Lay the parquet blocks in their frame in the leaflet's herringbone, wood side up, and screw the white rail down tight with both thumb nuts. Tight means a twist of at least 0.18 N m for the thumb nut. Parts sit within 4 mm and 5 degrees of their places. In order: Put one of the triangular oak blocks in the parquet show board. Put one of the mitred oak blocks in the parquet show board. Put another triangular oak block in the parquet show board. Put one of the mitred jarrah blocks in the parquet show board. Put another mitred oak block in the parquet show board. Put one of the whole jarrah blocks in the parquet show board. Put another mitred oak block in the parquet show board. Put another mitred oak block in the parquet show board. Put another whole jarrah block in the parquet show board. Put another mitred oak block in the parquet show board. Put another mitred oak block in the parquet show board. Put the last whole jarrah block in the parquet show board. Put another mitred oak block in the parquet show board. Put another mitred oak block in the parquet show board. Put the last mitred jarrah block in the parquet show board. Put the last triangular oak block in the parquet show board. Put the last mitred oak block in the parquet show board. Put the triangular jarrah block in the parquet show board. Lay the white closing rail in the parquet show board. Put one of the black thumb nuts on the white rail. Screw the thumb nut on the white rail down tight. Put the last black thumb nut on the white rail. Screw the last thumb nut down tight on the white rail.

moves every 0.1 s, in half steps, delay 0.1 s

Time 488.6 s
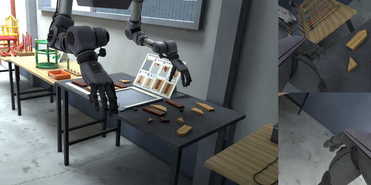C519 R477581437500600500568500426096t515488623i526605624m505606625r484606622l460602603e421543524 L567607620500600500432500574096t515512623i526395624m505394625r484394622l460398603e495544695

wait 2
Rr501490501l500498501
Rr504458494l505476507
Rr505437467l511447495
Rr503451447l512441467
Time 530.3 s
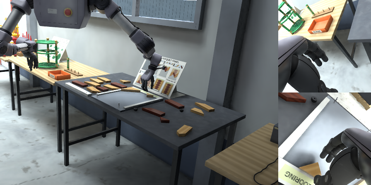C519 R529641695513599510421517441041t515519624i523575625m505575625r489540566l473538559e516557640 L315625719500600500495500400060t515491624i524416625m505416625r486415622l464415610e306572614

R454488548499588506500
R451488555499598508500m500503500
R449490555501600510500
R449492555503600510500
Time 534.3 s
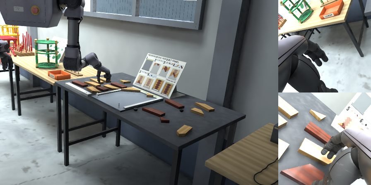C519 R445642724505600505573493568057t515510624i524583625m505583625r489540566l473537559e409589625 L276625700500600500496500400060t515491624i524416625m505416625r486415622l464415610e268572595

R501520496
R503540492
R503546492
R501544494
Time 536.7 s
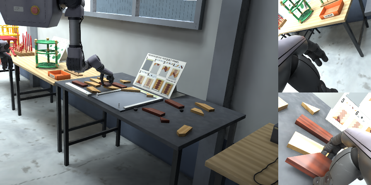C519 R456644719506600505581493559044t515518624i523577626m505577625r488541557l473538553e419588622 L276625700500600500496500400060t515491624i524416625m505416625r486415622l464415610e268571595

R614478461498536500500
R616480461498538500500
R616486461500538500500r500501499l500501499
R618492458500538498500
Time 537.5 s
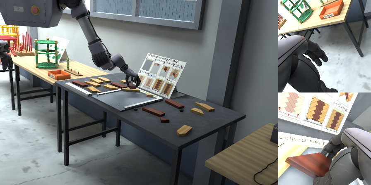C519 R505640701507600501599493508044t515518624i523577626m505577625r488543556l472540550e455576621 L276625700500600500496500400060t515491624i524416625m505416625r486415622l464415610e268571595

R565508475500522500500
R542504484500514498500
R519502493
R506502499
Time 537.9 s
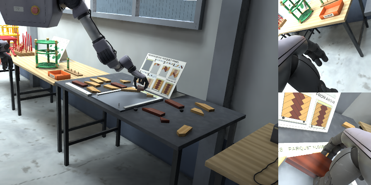C519 R516642697507600500600493496044t515518624i523577626m505577625r488543556l472540550e459574624 L276625700500600500496500400060t515491624i524416625m505416625r486415622l464415610e268571595

hold
hold
R498522500500502500500
R498544502
R496548503t503519496
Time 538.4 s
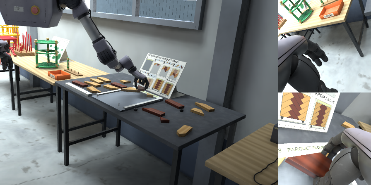C519 R516645697507600500600493495044t515518624i523577626m505577625r488543556l472540550e457576626 L277625700500600500496500400060t515491624i524416625m505416625r486415622l464415610e268572595

R498538502t502514498i499493499m500493499
R500526500t500505500i500497500m500498500
R500518500t499500500i500501500m500501500
Rt499500500
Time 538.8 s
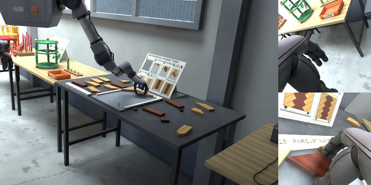C519 R516653698507600500600493495046t515517625i523577626m505578626r488543556l472540550e454578629 L276625700500600500496500400060t515491624i524416625m505416625r486415622l464415610e268572595

R500500502500500498500t500500499i500501500m500501500
R499496506498500484500t500499500i500501500m500501500
R495492511498500470500t500497500i500503500m500503500
R491492509500500468500t500495500i500504500m500504500r500499503l500499503
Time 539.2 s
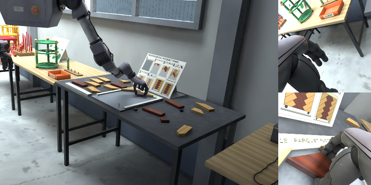C519 R516652699515599499599485495049t514515624i523579626m505580626r488543556l472540550e450580631 L277625700500600500496500400060t515491624i524416625m505416625r486415622l464415610e268572595

R496494503498500472500t501497500r500499505l500499504
R512496498500500482500i500501500m500501500r500499505l500499504
R522498499m500499500r500499505l500499505
R526498499r500499505l500499504
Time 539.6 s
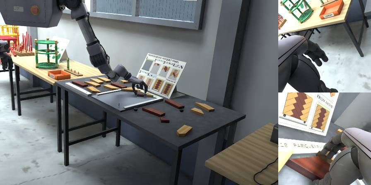C519 R517651699531595498595469495056t515511624i524582626m505583626r488542561l473539555e448581633 L276625700500600500496500400060t515491624i524416625m505416625r486415622l464415610e268572595

R524500499r500499504l500499504
R518502500
R512500500
hold
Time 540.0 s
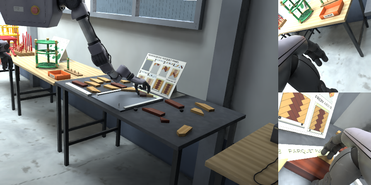C519 R522651699531595499595469495056t515511624i524582626m505582626r489540566l473538559e450580634 L276625700500600500496500400060t515491624i524416625m505416625r486415622l464415610e268571595

hold
hold
R502500500t500501500
R504500497
hold
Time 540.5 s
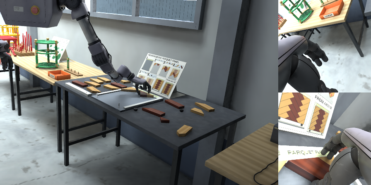C519 R522651699531595499595469495056t515511624i524582626m505582626r489540566l473538560e450580634 L276625700500600500496500400060t515491624i524416625m505416625r486415622l464415610e268571595

hold
hold
R498490500
R496480501500500502500t500502500
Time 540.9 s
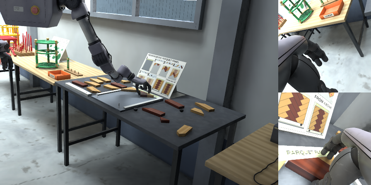C519 R522651699531595499595469495056t515511624i524582626m505582626r489540566l473538560e450580633 L276625700500600500496500400060t515491624i524416625m505416625r486415622l464415610e268572595

R498460500500500512500t500501500
R499446494501500520500t500499500m500501500
R509454477500500518500i500501500
R520478451500500512500
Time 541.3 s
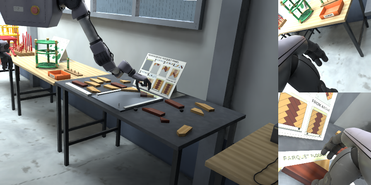C519 R522642698522597500597478495056t515512624i524582626m505582626r489540566l473538560e457575625 L276625700500600500496500400060t515491624i524416625m505416625r486415622l464415610e268571595

R531488425499502510500
R541490410499502510500
R546494401499500510500
R542500404500500512500
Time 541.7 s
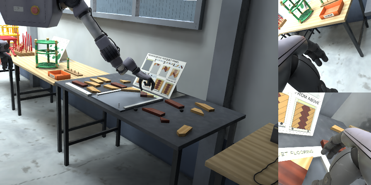C519 R528639682515599499599485494057t515511624i524583626m505583626r489540566l473538560e470562610 L276625700500600500496500400060t515491624i524416625m505416625r486415622l464415610e268571595

R537506410499502510500
R532508423501502508500
R523508445501502506500
R515506464501500504500
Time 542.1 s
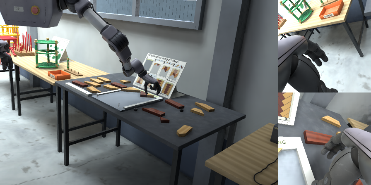C519 R536641663508600499599492494057t515511624i524583626m505583626r489540566l473538560e478549602 L276625700500600500496500400060t515491624i524416625m505416625r486415622l464415610e268571595

R508504483
hold
hold
hold
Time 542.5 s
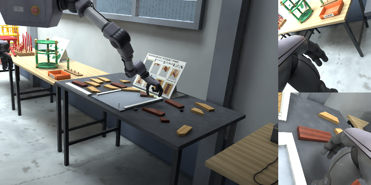C519 R537642660507600500600493494057t515511624i524583626m505583626r489540566l473538560e479547602 L276625700500600500496500400060t515491624i524416625m505416625r486415622l464415610e268571595

B501498497
B502492486
B503483472
B504474457
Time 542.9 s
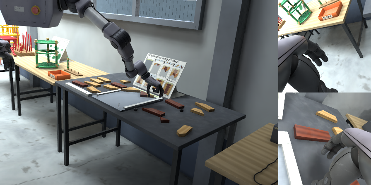C519 R541642654507600499599493490057t515511624i524583626m505583626r489540566l473538560e481547597 L282624704500600500492500400060t515491624i524416625m505416625r486415622l464415610e270571599

B506468445
B506463437
B507458430
B507457427
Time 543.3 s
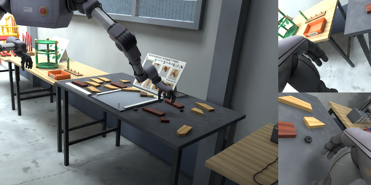C519 R560642620507600498596493472057t515511624i524583626m505583626r489540566l473538560e490547576 L314625717500600500474500404060t515491624i524416625m505416625r486415622l464415610e283572616

B507457427
B506459430
B505464439
B505470448
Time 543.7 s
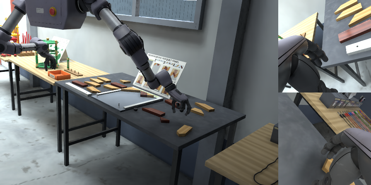C519 R573641579506600497588493452057t515511624i524583626m505583626r489540566l473538560e495547550 L353625725500600500454500411060t515491624i524416625m505416625r486415622l464415610e301572633

B504478461
B503485474
B502493488
hold
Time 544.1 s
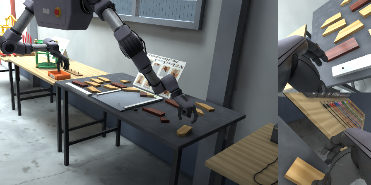C519 R575641561506600496583493445057t515511624i524583626m505583626r489540566l473538560e495547540 L369625725500600500447500415060t515491624i524416625m505416625r486415622l464415610e309572638

hold
hold
hold
hold
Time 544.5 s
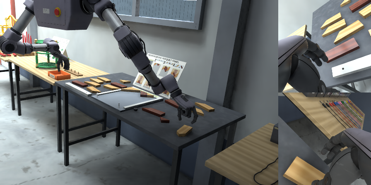C519 R575642562506600496583493445057t515511624i524583626m505583626r489540566l473538560e495547540 L368625726500600500447500415060t515491624i524416625m505416625r486415622l464415610e309572638

hold
R496520499
R491540495
R490548497
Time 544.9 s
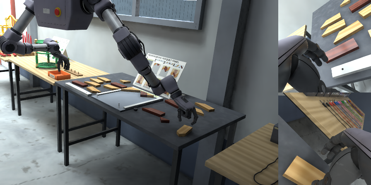C519 R574646561506600496583493445057t515511624i524583626m505583626r489540566l473538560e492552542 L368625726500600500447500415060t515491624i524416625m505416625r486415622l464415610e309572638

R496544501
R500538500
R498534500t500502500i500499500m500498500
R498524500i500500499m500499500
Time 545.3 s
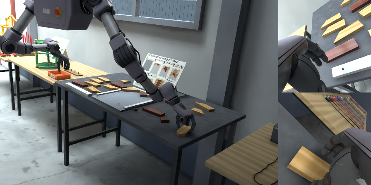C519 R573654561506600496583493445056t515511624i524583626m505582626r489540566l473538560e488561548 L368625726500600500447500415060t515491624i524416625m505416625r486415622l464415610e309572638

R500514500500502500500t500506500i500497500m500497500r500500499l500500499
Rt500501500i500499500m500498500r500500501l500499500
Rt500503500i500496500m500495500r500500501l500500501
Rt500504500i500495500m500494500l500500501
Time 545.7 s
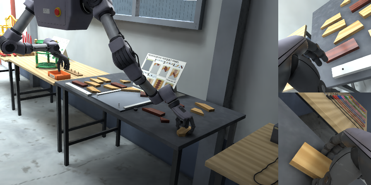C519 R573656561506600496583493445050t515515624i524581625m505579626r489540566l473537560e488563549 L368625726500600500447500415060t515491624i524416625m505416625r486415622l464415610e309572638

Ri500495500
Rt500499500i500495500m500500499
Rt500507499i500498500m500496499r500500499l500500499
Rt501515498i500495499m500493498r500500497l500500497
Rt501521497i500493499m500491498
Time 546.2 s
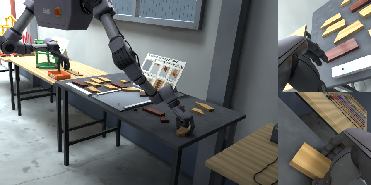C519 R573656561506600496583493445046t515516624i523577625m505576625r489540565l473537559e488563549 L368625726500600500447500415060t515491624i524416625m505416625r486415622l464415610e309572638

R500490500t501519497m500491498r500500497l500500497
R500478500t501520496i499491498m500489497r500500497
R502460500t502519496r500500497l500500498
R499450504500496500500r500500497l500500498
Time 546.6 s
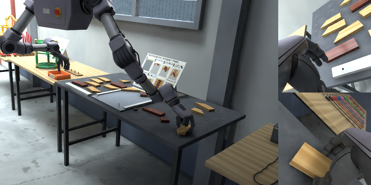C519 R573651562506600496583493445044t515517624i523576625m505576625r489540561l473537556e489558546 L368625726500600500447500415060t515491624i524416625m505416625r486415622l464415610e309571638

R488460530500484500500
R472476562500468502500i499491499r500501497l500501498
R458482592500452502500
R450482611500440500500
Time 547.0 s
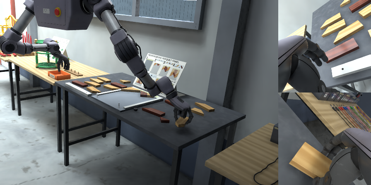C519 R568644574506600497593493465044t515517624i523576625m505576625r488541558l473538553e490552540 L368625726500600500447500415060t515491624i524416625m505416625r486415622l464415610e309572638

R445482620502436500500r500501498l500501498
R444482624502434502500
R446486624502434502500
R446488626502434500500
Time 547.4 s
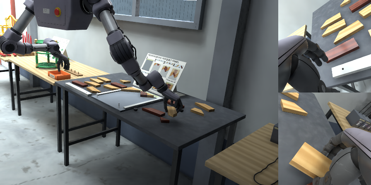C519 R556641600507600501599493511044t515517624i523576625m505576625r488542556l472539551e484556540 L368625726500600500447500415060t515491624i524416625m505416625r486415622l464415610e309572638

R444490626502434500500
R444492624500434500500
R444494628500432500500
R446496628502432502500
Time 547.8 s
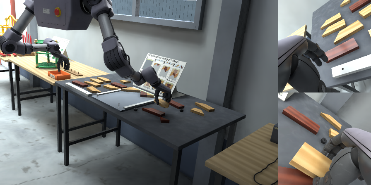C519 R544639627506600503582493556044t515517624i523576625m505576625r488542556l472539551e476567548 L368625726500600500447500415060t515491624i524416625m505416625r486415622l464415610e309572638

R446500628502432502500
R446502626502434502500
R444504628500434502500
R448504624500436500500
